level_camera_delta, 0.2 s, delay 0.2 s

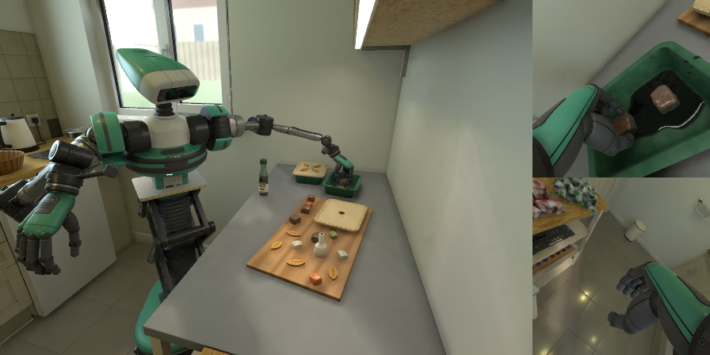R -424 364 462, 0 100 0, -10 0 -99, 40, tips 15 19 124, 21 74 125, 4 74 126, -12 75 122, -27 77 109. L 389 510 1257, 0 100 0, -90 0 44, 22, tips 15 -21 124, 15 -73 126, 6 -44 73, -10 -40 63, -21 -39 58. Base. Camera 540, 0 36 93, 100 0 0

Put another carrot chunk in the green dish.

R500500500500500500501t500499500i500500501m500500500r500500500l500500500 L499488500500500500501t500500500i500500500m500500501r500500503l500501501 B500500500
